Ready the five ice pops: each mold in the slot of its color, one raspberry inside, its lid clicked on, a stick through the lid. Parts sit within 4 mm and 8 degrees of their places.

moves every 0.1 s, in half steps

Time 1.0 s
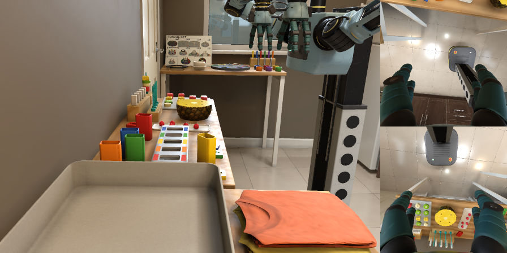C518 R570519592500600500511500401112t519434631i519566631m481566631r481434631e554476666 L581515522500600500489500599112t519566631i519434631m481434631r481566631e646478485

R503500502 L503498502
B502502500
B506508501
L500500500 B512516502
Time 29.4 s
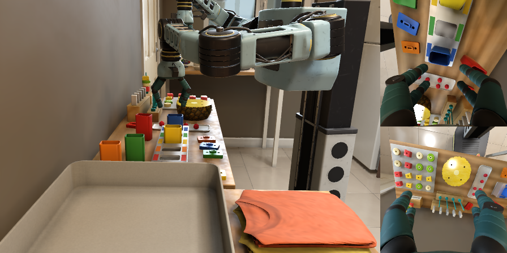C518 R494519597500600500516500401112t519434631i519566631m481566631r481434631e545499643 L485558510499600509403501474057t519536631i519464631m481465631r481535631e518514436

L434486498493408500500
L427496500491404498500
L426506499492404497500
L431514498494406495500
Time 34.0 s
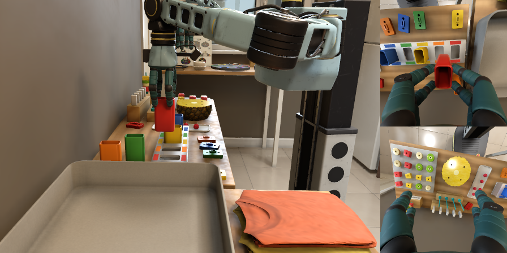C518 R494519597500600500516500401112t519434631i519566631m481566631r481434631e545499643 L485546454500600501495501400027t519521630i519478631m481478631r481521631e540505405

L536568419498488499500
L522568454
L510548480
hold
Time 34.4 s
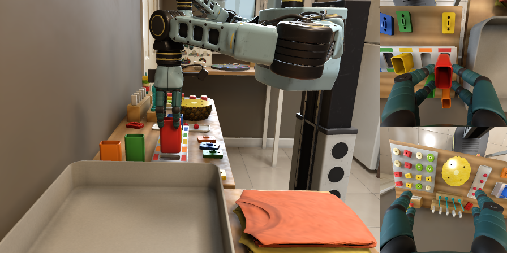C518 R494519597500600500516500401112t519434631i519566631m481566631r481434631e545499643 L488555446500600500499500400027t519521630i519478631m481478631r481521631e549509400

hold
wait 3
L503500500
hold
hold
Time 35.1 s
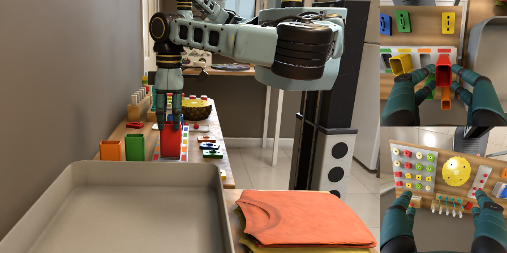C518 R494519597500600500516500401112t519434631i519566631m481566631r481434631e545499643 L489556446500600500499500400027t519521630i519478631m481478631r481521631e549509400

hold
L500500497
L496502495503498500500
L496506495
L498510496
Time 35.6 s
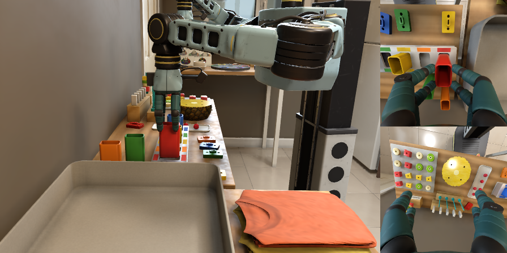C518 R494519597500600500516500401112t519434631i519566631m481566631r481434631e545499643 L488557445501600501499501400027t519521630i519478631m481478631r481521631e549509400

L501514498
L503514500
L503510500
hold
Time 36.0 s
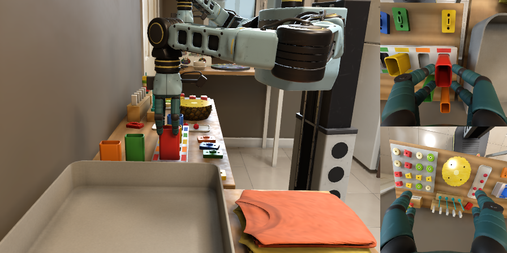C518 R494519597500600500516500401112t519434631i519566631m481566631r481434631e545499643 L488559445501600501500501400027t519521630i519478631m481478631r481521631e549510400

hold
hold
L503518500
L501538498
L501550498
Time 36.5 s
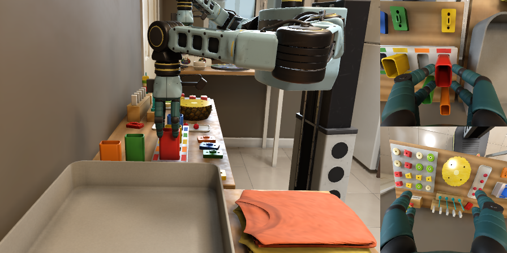C518 R494519597500600500516500401112t519434631i519566631m481566631r481434631e545499643 L488560445501600501500501400027t519521630i519478631m481478631r481521631e549511400

L503546500
L503530500
hold
hold
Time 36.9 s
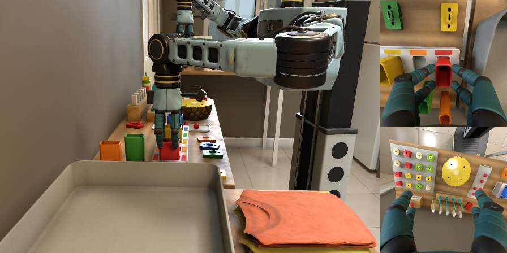C518 R494519597500600500516500401112t519434631i519566631m481566631r481434631e545499643 L488567445501600501500501400027t519521630i519478631m481478631r481521631e550513400

hold
L501500498t500495499i500508498m500508498r500492498
L501494498t500499500i500499500m500499500r500500501
L501476498t500502500i500498500m500498500r500502500
L496456499t500504500i500496500m500496500r500504500
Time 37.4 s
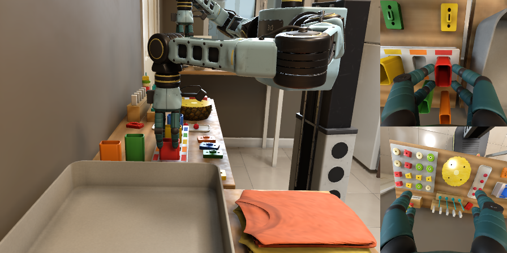C518 R494519597500600500516500401112t519434631i519566631m481566631r481434631e545499643 L488567445501600501500501400030t519522631i519476631m481476631r481523631e550513400

L474446498t500504500r500504500
L444448498500498500500t500503500m500497500e454478525
L402464497t500502500i500498500r500503500
L374478495499496502500t500502500
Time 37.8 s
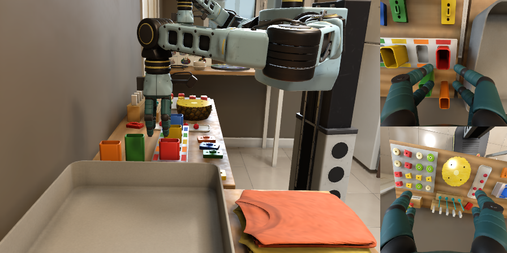C518 R494519597500600500516500401112t519434631i519566631m481566631r481434631e545499643 L482559445501600501500501400036t519526631i519473631m481473631r481526631e544510403

L359498495m500499500
L362514494498496503500
L391530496498496503500
L424538498
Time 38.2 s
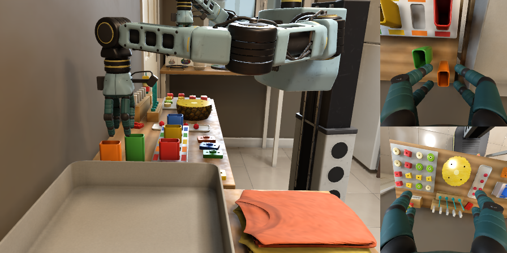C518 R494519597500600500516500401112t519434631i519566631m481566631r481434631e545499643 L457560444501600501502501400039t519528631i519472631m481472631r481528631e529509416

L460530497
hold
hold
L500502497
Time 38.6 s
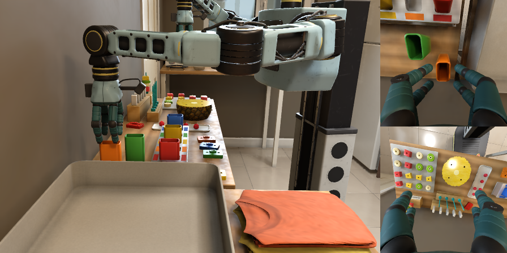C518 R494519597500600500516500401112t519434631i519566631m481566631r481434631e545499643 L452563443501600500503500400039t519528631i519472631m481472631r481528631e526510421

hold
hold
hold
hold
L502512501
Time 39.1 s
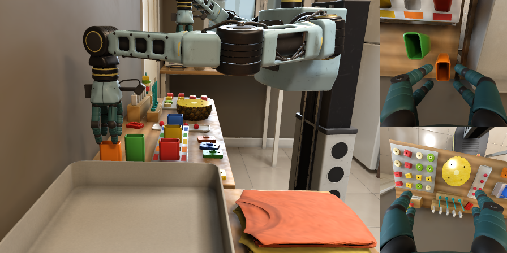C518 R494519597500600500516500401112t519434631i519566631m481566631r481434631e545499643 L452564443500600500503500400039t519528631i519472631m481472631r481528631e525511421

L500526503
L498534503
L499530502
L502520501
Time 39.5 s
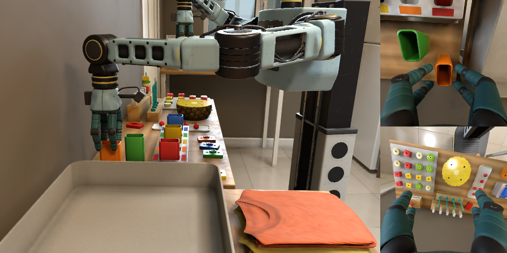C518 R494519597500600500516500401112t519434631i519566631m481566631r481434631e545499643 L451569444500600500503500400039t519528631i519472631m481472631r481528631e525512422

hold
hold
hold
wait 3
L504500498t500496500i500505500m500505500r500495500
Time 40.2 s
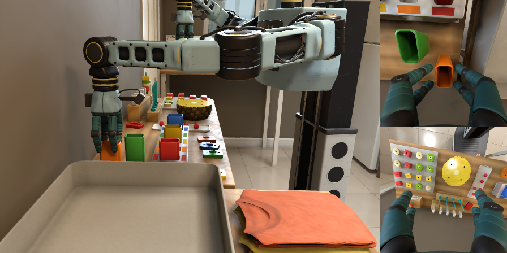C518 R494519597500600500516500401112t519434631i519566631m481566631r481434631e545499643 L451570444500600500503500400039t519527631i519473631m481472631r481528631e525513422

L504502498
Lt500496500i500505500m500505500r500495500
L503496500t500496500i500504500m500505500r500495500
L503468500t500499500m500503499r500497499
